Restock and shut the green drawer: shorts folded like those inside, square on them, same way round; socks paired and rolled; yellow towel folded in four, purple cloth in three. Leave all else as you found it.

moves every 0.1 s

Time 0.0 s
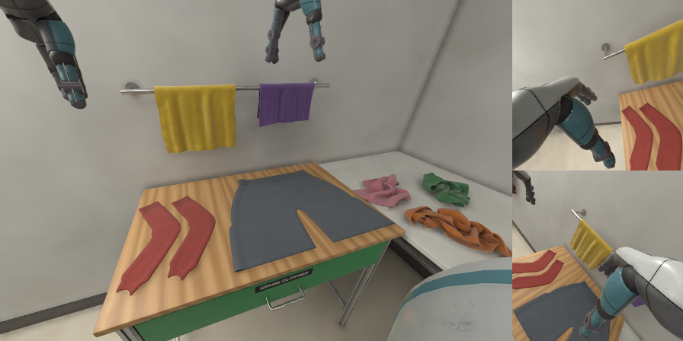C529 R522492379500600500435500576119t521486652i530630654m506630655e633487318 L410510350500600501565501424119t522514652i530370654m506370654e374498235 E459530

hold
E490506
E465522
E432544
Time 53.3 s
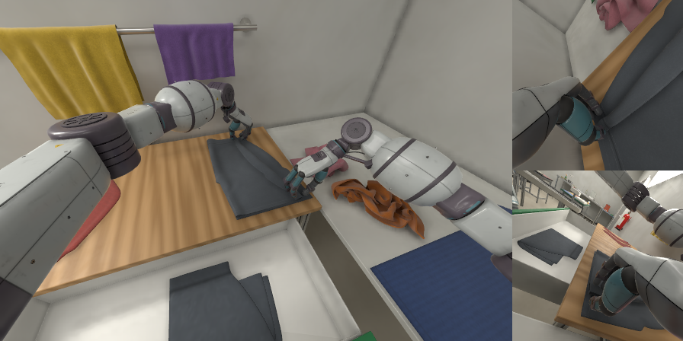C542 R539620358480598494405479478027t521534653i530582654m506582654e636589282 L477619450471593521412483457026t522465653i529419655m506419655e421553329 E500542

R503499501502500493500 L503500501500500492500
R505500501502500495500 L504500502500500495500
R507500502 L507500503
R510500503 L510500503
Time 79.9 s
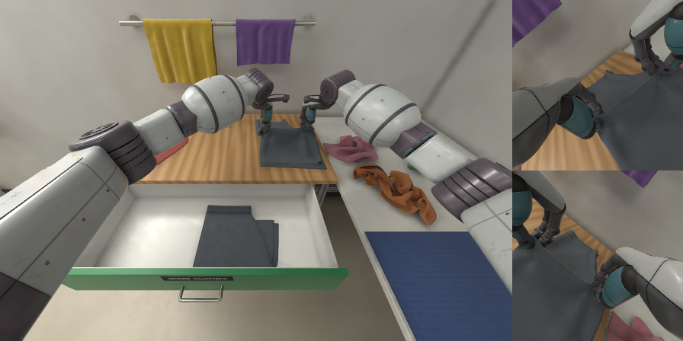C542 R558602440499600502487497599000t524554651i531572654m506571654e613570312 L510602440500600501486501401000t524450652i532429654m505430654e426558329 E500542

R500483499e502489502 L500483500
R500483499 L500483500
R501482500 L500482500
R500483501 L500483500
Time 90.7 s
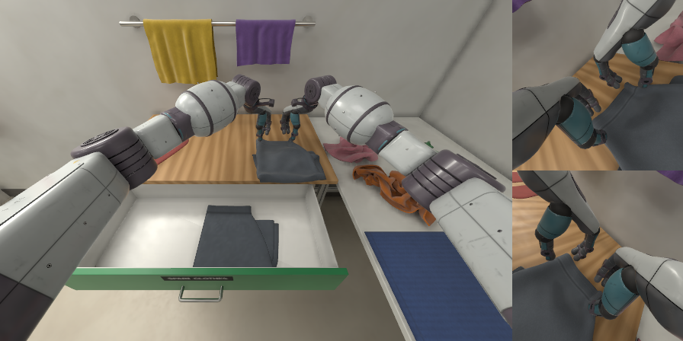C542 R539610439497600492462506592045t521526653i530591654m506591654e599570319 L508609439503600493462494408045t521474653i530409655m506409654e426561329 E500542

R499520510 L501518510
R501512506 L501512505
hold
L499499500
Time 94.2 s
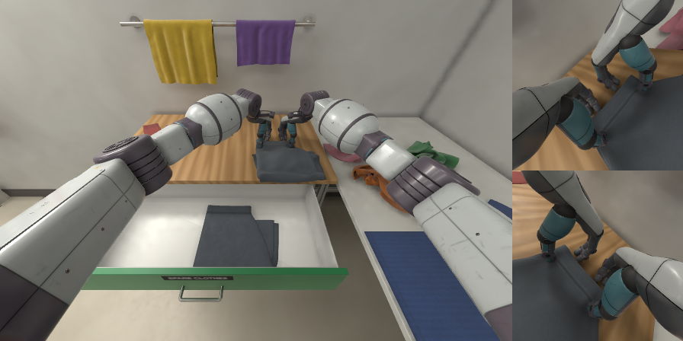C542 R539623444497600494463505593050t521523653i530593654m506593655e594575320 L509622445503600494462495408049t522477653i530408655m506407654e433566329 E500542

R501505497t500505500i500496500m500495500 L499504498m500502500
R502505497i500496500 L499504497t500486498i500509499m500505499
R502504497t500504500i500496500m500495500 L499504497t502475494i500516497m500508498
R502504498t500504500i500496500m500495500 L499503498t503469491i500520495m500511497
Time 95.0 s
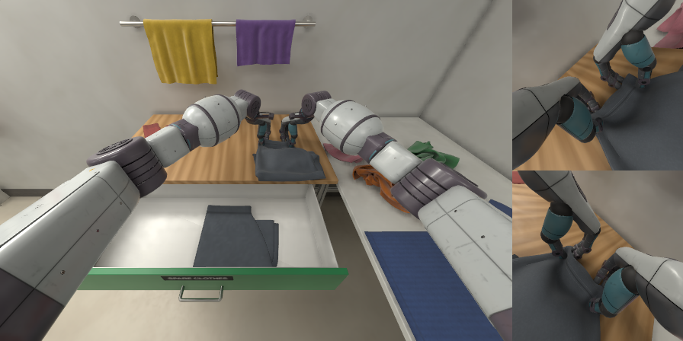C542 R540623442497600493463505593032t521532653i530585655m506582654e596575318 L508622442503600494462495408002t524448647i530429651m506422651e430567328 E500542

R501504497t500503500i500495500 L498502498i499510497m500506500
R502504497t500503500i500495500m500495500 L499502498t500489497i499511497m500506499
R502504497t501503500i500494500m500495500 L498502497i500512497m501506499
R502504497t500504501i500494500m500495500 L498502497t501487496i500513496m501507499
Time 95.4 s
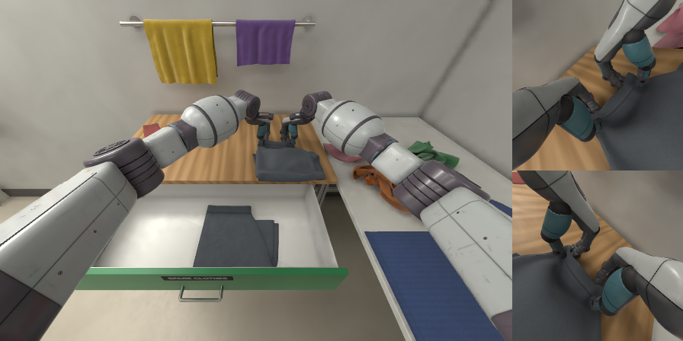C542 R540623441497600493463505593025t521535653i530582655m506579655e598576318 L508622441503600494462495408001t523448648i529429652m506425652e428567328 E500542

R502504497i500493500m500495500 L498502498t501486495i500514495
R503504497t500504500i500493499m500495499 L498502498t501483494i500516495m500508498
R503505497t500505500i500492499m500495499 L498503498t501482493i499517494m500508497
R503505497t500505500 L498503498
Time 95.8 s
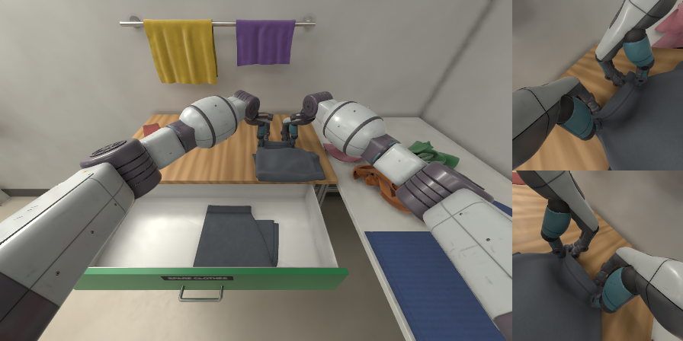C542 R540623440497600493463505593014t521540653i530575655m506574655e599576317 L507622440503600494462495408000t524448650i530430654m506429653e427568328 E500542

Lm500507498
Rt501505499i500494499 L497503500t501485494i500515494m500506498
Rt502516495i499487496m500493497 Lt502483493i500517493m500506498
Rt503527489i499480492m501488495 Lt502479491i500519492m501508497
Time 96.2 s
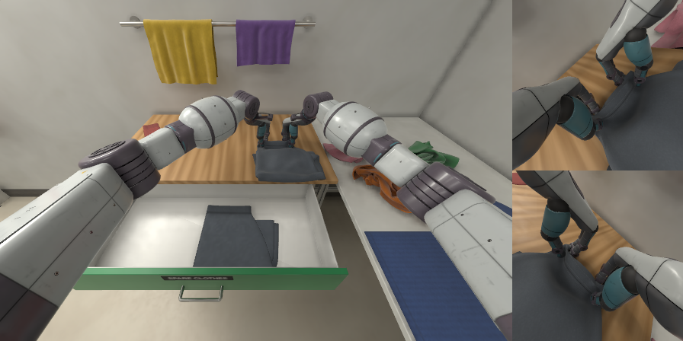C542 R540623439497600493463505593007t522544653i530571655m506573655e600577317 L507622440503600494462495408000t523448650i529430654m506430653e426568328 E500542

Rt503530487i499478490m501487494 L498503500i500520492
Rm501489495 Lt502478491
Ri499479491
Li499521491m500508496
Ri499478491m500490496 Lt501477490
Rt503527489 Lm500509496
hold
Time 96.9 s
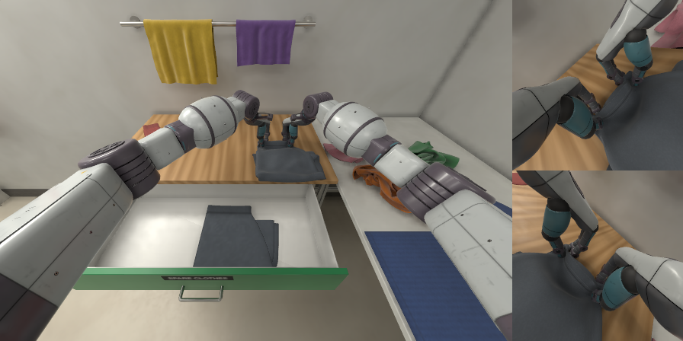C542 R540623439497600493463505593001t522548652i528571655m505569654e600577317 L507622439503600494462495408000t524447650i531430654m506430653e426568328 E500542

Rt503528488m501490495
R502503500501501500500i501477490 L499502500500500500500
R502501499 L499500500501499500500
R501499499501501500500 L499498500501498500500i498522491e494497499
R500496499501501500500e506497498 L500497499501498499500e494496500
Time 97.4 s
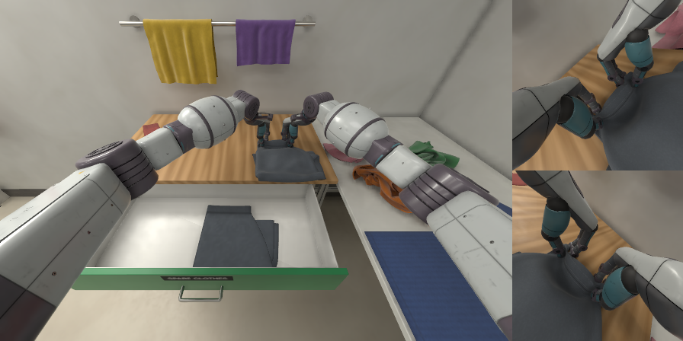C542 R540623439496600495464504593000t524549652i534570655m506567653e601577316 L507621439504600495463497407000t524447650i532430654m506432653e424567327 E500542

R500494499502501501500i495478491 L499495499502499499500
R500492499502501501500 L499492499502499499500t502477490m500508497
R500492498501501501500m500491496 L500491499
R500491498501501500500t502528488 L500491499501499500500
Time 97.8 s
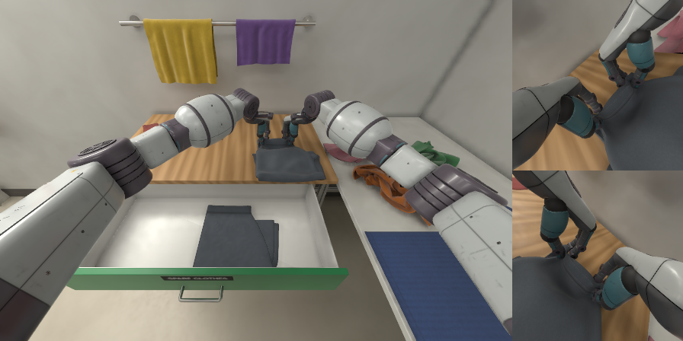C542 R540620439495600497465501594000t523549652i533569655m506567653e603576315 L507619439505600497464499407000t524446650i534431654m506433653e422566327 E500542

R500490498501501500500i496478490 L500491498501499500500i495521491m501508496
R500489498m501491496 L500490497
R500487497 L500488497t502477489
R500487496t502529488 L500487496i496522490
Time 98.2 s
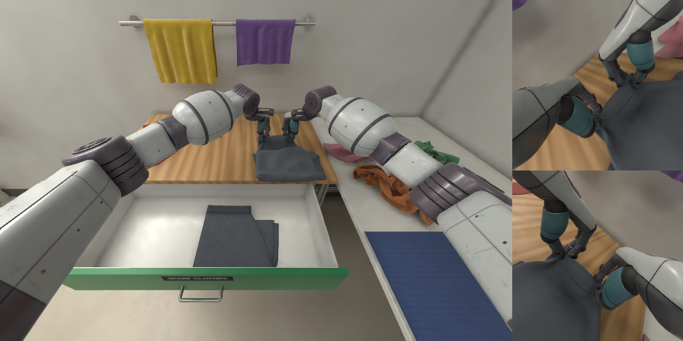C542 R540615437495600498466500594000t523549652i534569655m505566654e605575314 L507614438505600498465500406000t523446651i533431655m506434653e420565327 E500542

R501486495i495478490 L499487495
R500485495 L500485495
R500483494t503529487i497476490m501491496 L500483494i492519491
R500483493 L500482493i492518492
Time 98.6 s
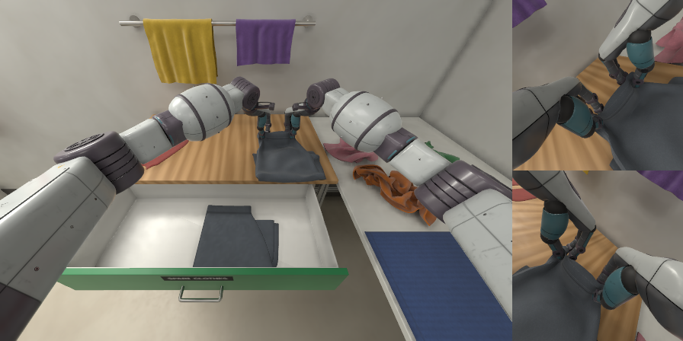C542 R540609436495600499466500594000t520549652i525570655m505566653e607573314 L507608436505600498465500406000t524445650i537434654m506434653e418562327 E500542

R500481492e508490499 L500481492e492490500
R501480491m502490496 L499480492t505478490i499522490e492488500
R501478490i502475489m501490495 L500479491
R500478490t504531487m501490495 L500478490
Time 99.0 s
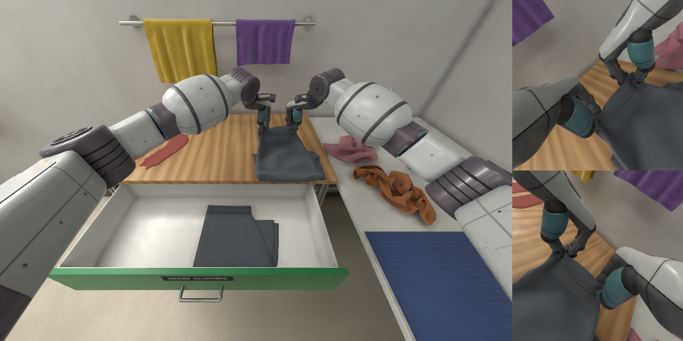C542 R540600431495600499466500594000t522548653i528570655m506565654e611569313 L507599432505600499465501406000t520445650i528432655m506432653e415558327 E500542

R500477490 L499477489t505477490
R500476489 L499476489
R500474488i498475489 L499474489
R500474488t503531486 L500473488t506476489m501510495
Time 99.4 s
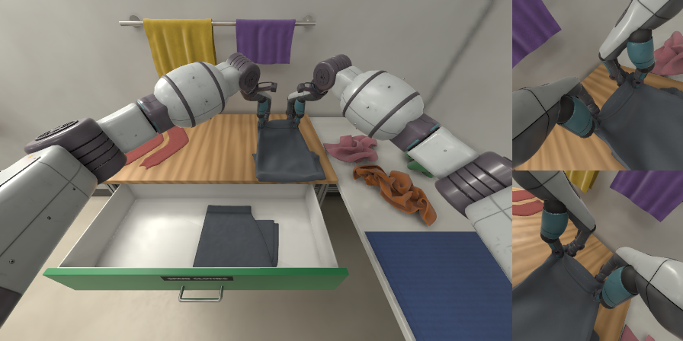C542 R540590427495600499466500594000t523549653i531569655m505565654e614566312 L507589427505600499465500406000t519446651i526432655m506432654e411555326 E500542

R500473487 L500471487e494486500
R500472487 L500472487e494484500
R500470487 L500471487e493484499
R500472487 L500472487
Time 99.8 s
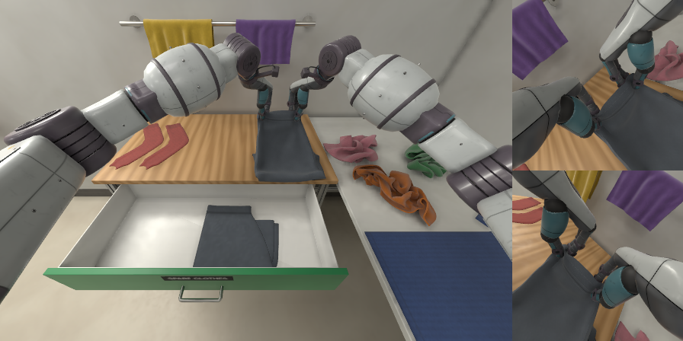C542 R540578421495600499466499594000t524549653i533569655m505564654e616562312 L507577421505600499465501406000t519446651i526432655m506432654e408549326 E500542

R500482491 L500483492
L500494497
hold
hold
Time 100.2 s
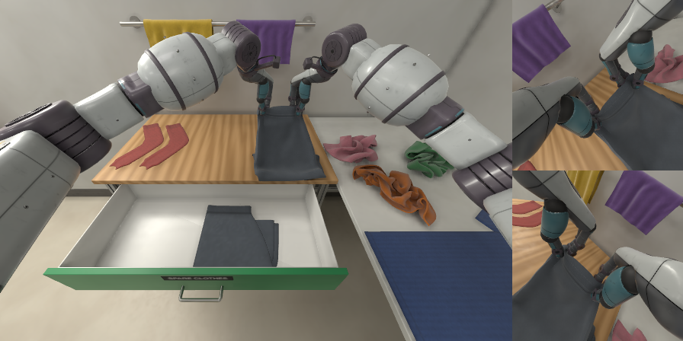C542 R540573419495600498466500594000t524549653i533569655m505564654e617560312 L507572419505600499465500406000t519447651i526432655m506432654e407547326 E500542

hold
hold
R500498499 L500498499
R501498499 L500498499
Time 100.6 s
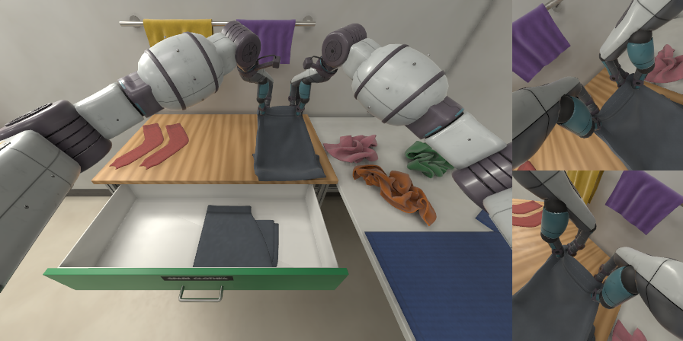C542 R540573419495600498466500594000t524549653i533569655m505564654e617560312 L507572419505600498465500406000t519447651i526432655m506432654e407547326 E500542

hold
hold
R500499500
hold
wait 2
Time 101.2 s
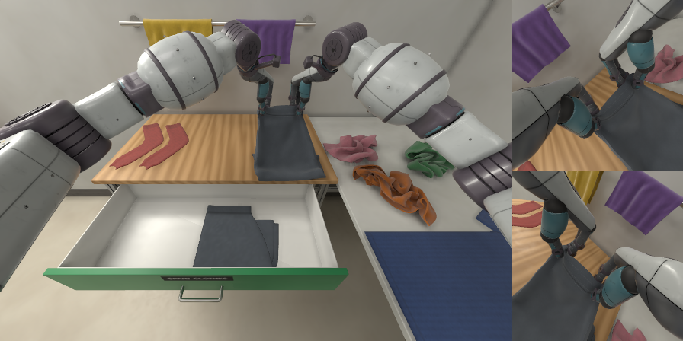C542 R540573419495600498466500594000t524549653i533569655m505564654e617560312 L507572419505600498465500406000t519447651i526432654m506432654e407547326 E500542

R500492495 L500492495
R500483490 L500483490
R500477487e507490497 L499478487
R501478487e506488498 L499479487
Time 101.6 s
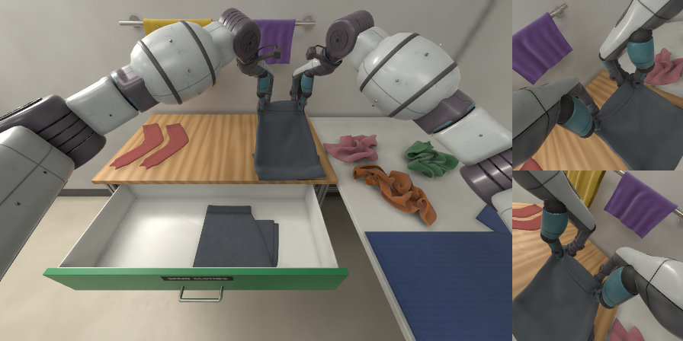C542 R540566415495600499466500594000t524549653i533569655m505564654e619557311 L507565415505600499465500406000t519447651i526432654m506432654e406544326 E500542

R501479488 L500478489
R500479490 L500478490
R500480490 L500479490
R500478491 L499479491e497488499
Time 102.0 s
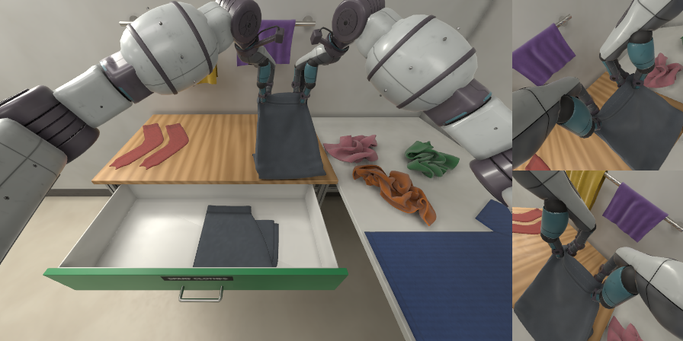C542 R540557410495600499466500594000t524549653i533569655m505564654e620554310 L507556410505600499465500406000t519447651i526432654m506432654e405541325 E500542

R500477491 L499477491e499485500
R500477491 L500477491e500487500
R500477492 L500477492e499488499
R500477493 L500477493
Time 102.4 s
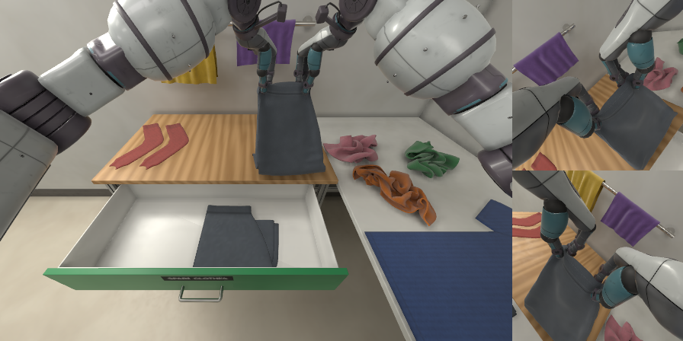C542 R540547407495600499466500594000t524549653i533569655m505564654e621549311 L507546407505600499465500406000t519447651i526432654m506432654e404535325 E500542

R500476494 L500477495
R500477495 L500477495
R500476495 L500476495
R500476495e498486502 L499476495
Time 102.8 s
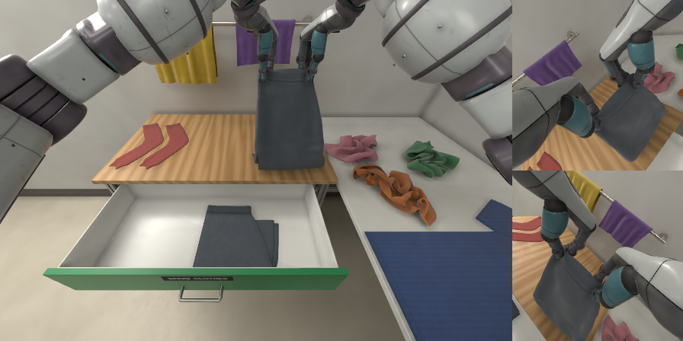C542 R540539405495600498466500594000t524549653i533569655m505564654e620544312 L507538405505600498465500406000t519447651i526432654m506432654e405530325 E500542

R500475496e498484502 L499476496
R500475496e498483502 L500474496
R500476496e496486503 L500475496
R500474496 L500475496
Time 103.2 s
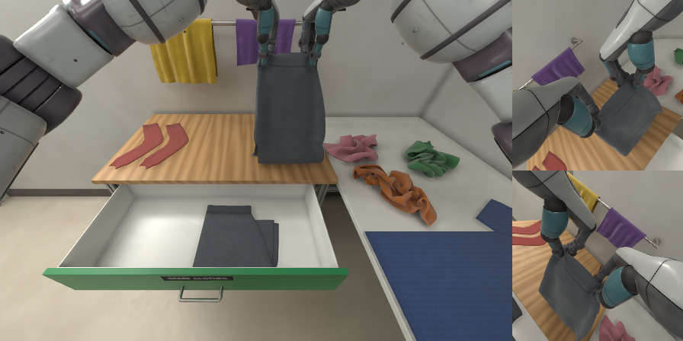C542 R540527403495600498466500594000t524549653i533569655m505564654e619538313 L507526403505600498465500406000t519447651i526432654m506432654e407524325 E500542

R500473497 L500474497e504483499
R501474497e496490501 L500475497e505482499
R501473497e494485503 L500473497e506482499
R500474498e494483503 L500475498e507485500
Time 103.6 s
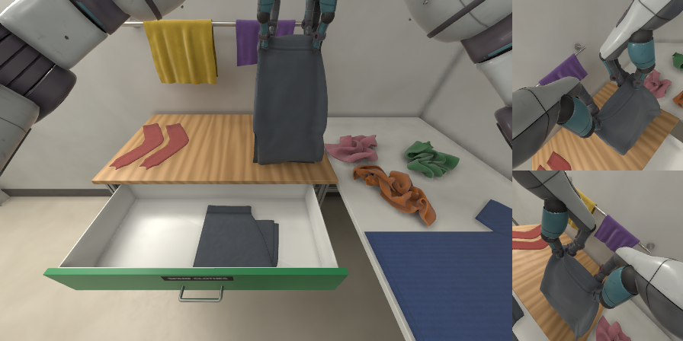C542 R540516401495600498466500594000t524549653i533569655m505564654e616532314 L507515401505600498465500406000t519447651i526432654m506432654e409517325 E500542

R500473499 L500473499e507485499
R500474499 L499474499e507485499
R500483499 L500484499e504491499
L500495500e501496499
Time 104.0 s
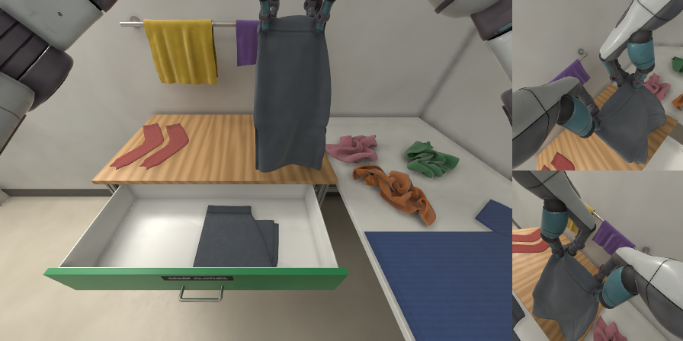C542 R540508401495600498466500594000t524549653i533569655m505564654e614526316 L507507401505600498465500406000t519447651i526432654m506432654e412512325 E500542

hold
hold
hold
hold
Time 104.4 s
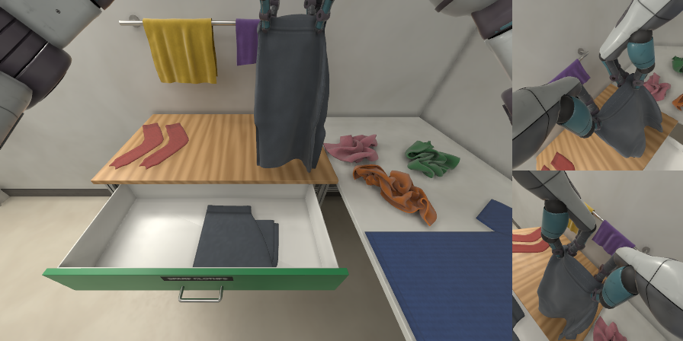C542 R540508401495600498466500594000t524549653i533569655m505564654e614525315 L507507401505600498465500406000t519447651i526432654m506432654e412511324 E500542

hold
hold
hold
hold
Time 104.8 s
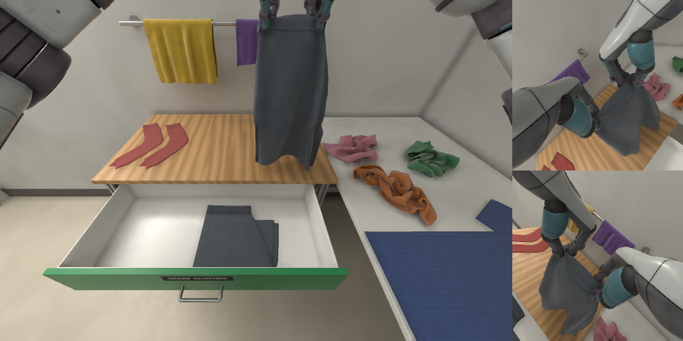C542 R540508401495600498466500594000t524549653i533569655m505564654e614525315 L507507401505600498465500406000t519447651i526432654m506432654e412511324 E500542

hold
hold
hold
hold
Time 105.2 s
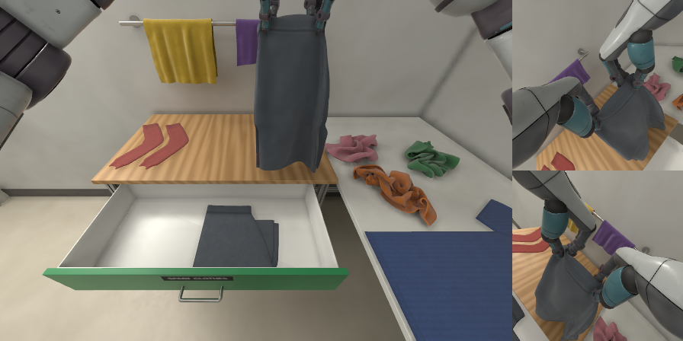C542 R540508401495600498466500594000t524549653i533569655m505564654e614525315 L507507401505600498465500406000t519447651i526432654m506432654e412511324 E500542

hold
hold
hold
hold
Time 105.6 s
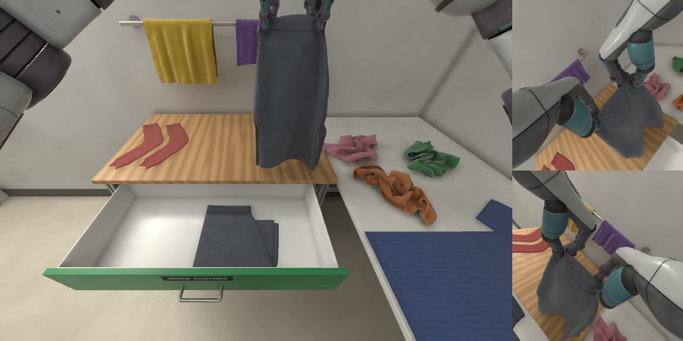C542 R540508401495600498466500594000t524549653i533569655m505564654e614525315 L507507401505600498465500406000t519447651i526432654m506432654e412511324 E500542

hold
hold
B500501500
B498504500
